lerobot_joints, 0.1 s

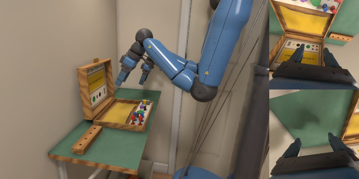R joints 6 0 113 4 -94 -10, 499 -244 112, 34 3 -94, -9 100 0, 94. L joints -16 3 128 -11 -104 17, 494 136 212, 48 5 -88, -10 100 1, 65. Torso joints 706. Base. Camera 174 861 430, 31 -90 -31, -94 -33 1
{"right_j1.pos": 5.8, "right_j2.pos": 0.3, "right_j3.pos": 113.4, "right_j4.pos": 3.8, "right_j5.pos": -94.1, "right_j6.pos": -10.3, "right_grip.pos": 100, "left_j1.pos": -16.4, "left_j2.pos": 2.9, "left_j3.pos": 127.7, "left_j4.pos": -10.8, "left_j5.pos": -103.7, "left_j6.pos": 16.8, "left_grip.pos": 69, "t1.pos": 706.3, "forward.pos": 0.0, "left.pos": 0.0, "turn_left.pos": 0.0}

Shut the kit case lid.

{"right_j1.pos": 5.9, "right_j2.pos": 0.3, "right_j3.pos": 113.4, "right_j4.pos": 3.8, "right_j5.pos": -94.1, "right_j6.pos": -10.3, "right_grip.pos": 100, "left_j1.pos": -18.0, "left_j2.pos": 9.2, "left_j3.pos": 124.3, "left_j4.pos": -13.1, "left_j5.pos": -101.6, "left_j6.pos": 17.2, "left_grip.pos": 72, "t1.pos": 706.4, "forward.pos": 0.0, "left.pos": 0.0, "turn_left.pos": 0.0}
